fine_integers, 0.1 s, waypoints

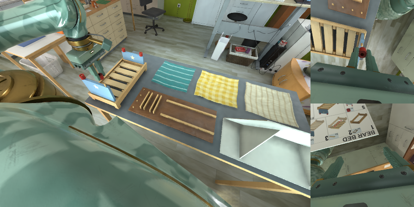R 478 -427 385, -20 -28 -94, 32 -93 20, 110. L 235 435 233, -1 -1 -100, -97 -25 1, 19. Base. Head 37 56. Camera 97 43 544, 44 34 -83, 60 -80 0
47808,-42675,38511,28407,4309,-3516,11000,23536,43522,23346,24749,-19176,3,1941,0,0,0,6494,9805

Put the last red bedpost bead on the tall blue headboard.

47791,-42653,38547,28401,4535,-3548,11000,23565,43516,23229,24750,-19171,7,0,-54,-48,0,6463,9818
